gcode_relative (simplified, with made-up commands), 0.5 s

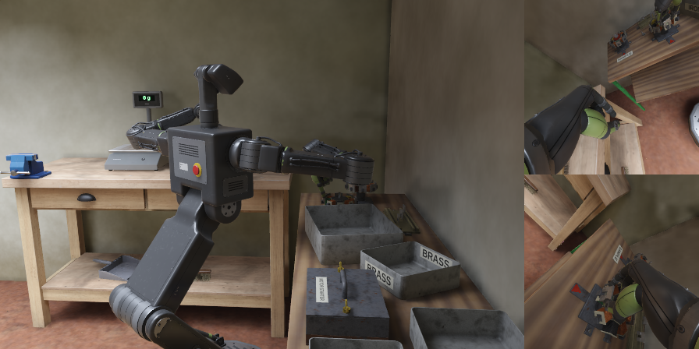R 435 -155 102, 19 -20 -96, 73 69 0, 13, tips 12 28 123, 15 68 125, 6 45 63, -10 43 57, -22 41 52. L 333 311 221, 1 -1 -100, -87 50 -1, 0, tips 15 -36 124, 16 -58 125, 6 -43 75, -10 -40 66, -21 -39 59. Base. Camera -909 -1302 562, 65 73 -21, 74 -67 -2

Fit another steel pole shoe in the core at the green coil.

T1 G91 G1 X-0.3 Y-0.3 Z-6.7 A0.0 B0.0 C0.0 S0.0
T1 M100 (thumb) -0.3 1.5 -1.4
T1 M100 (index) -0.5 0.0 -0.1
T1 M100 (middle) 0.0 0.0 -1.1
T1 M100 (ring) 0.1 0.9 -1.1
T1 M100 (little) -0.5 1.2 -1.3
T2 G91 G1 X-0.8 Y-0.3 Z0.4
